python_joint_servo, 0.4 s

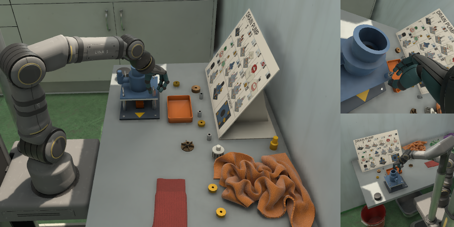R joints -65 -7 -28 114 -6 41 7, 378 242 100, -9 -4 -99, 83 55 -10, 22, tips 13 22 104, 18 57 105, 4 57 105. Torso joints 374. Base. Camera 410 -754 809, 1 77 -63, 100 -3 -1
arm.servo_j([-1.140, -0.125, -0.492, 1.986, -0.106, 0.719, 0.122])
arm.gripper.move(0.022)
arm.move_thumb(0.013, 0.022, 0.104)
arm.move_index(0.018, 0.057, 0.105)
arm.move_middle(0.004, 0.057, 0.105)
torso.move(0.374)
base.move(0.000, 0.000, 0.000)

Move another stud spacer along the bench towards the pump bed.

arm.servo_j([-1.005, 0.071, -0.740, 1.812, 0.477, 0.846, -0.800])
arm.gripper.move(0.028)
arm.move_thumb(0.013, 0.019, 0.104)
arm.move_index(0.018, 0.059, 0.105)
arm.move_middle(0.004, 0.059, 0.105)
